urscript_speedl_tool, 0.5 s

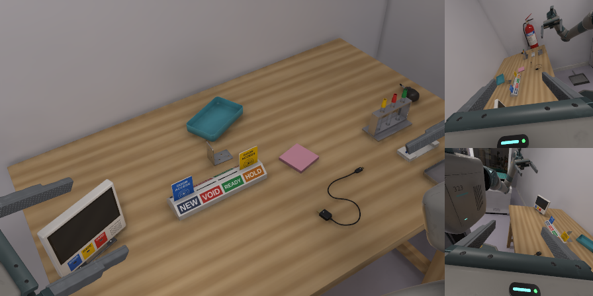R 347 597 561, -89 37 -28, -31 -4 95, 128. L -214 515 413, 63 32 71, 66 27 -71, 128. Base. Camera 1692, -3 68 73, 100 5 0

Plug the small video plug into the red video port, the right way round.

speedl(in_tool([-0.002, -0.003, -0.004, 0.00, 0.01, 0.00]), a=5) # right
rq_move(0) # right
speedl(in_tool([0.004, 0.005, 0.001, 0.00, 0.00, 0.01]), a=5) # left
rq_move(0) # left
set_base([-0.094, -0.229, -0.002])
